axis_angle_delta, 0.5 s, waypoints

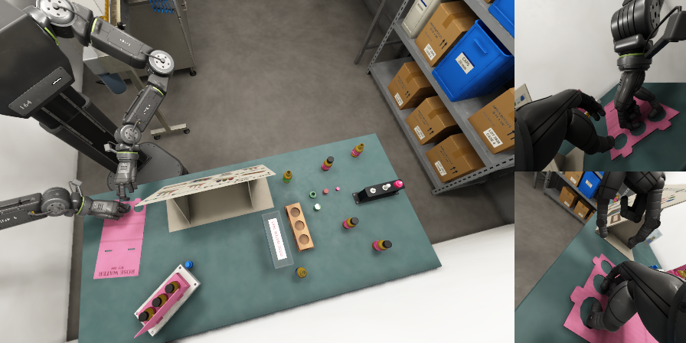R 464 -168 -3, 1 0 -100, 81 58 0, 13, tips 14 21 90, 14 57 91, 5 37 62, -8 34 55, -18 34 49. L 486 -97 73, 24 -44 -86, -55 67 -50, 34, tips 13 -16 104, 20 -63 105, 5 -63 105, -8 -33 55, -18 -32 50. Base. Camera 1002 -28 853, -22 30 -93, 82 57 -1

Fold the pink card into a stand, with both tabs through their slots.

right position: -0.1 0.0 -0.2; rotation: -0.55 0.83 0.07 0.3; gripper: 0.6; thumb: 0.0 0.5 0.0; index: 0.0 -0.6 0.1; middle: 0.0 0.0 0.0; ring: 0.0 0.0 -0.1; little: 0.1 -0.1 0.1
left position: 0.0 0.0 0.0; gripper: 3.5; thumb: 0.0 0.0 0.0; index: 0.0 0.0 0.0; middle: 0.0 0.0 0.0; ring: 0.0 0.0 0.0; little: 0.0 0.0 0.0
base: 0.0 0.0 0.0
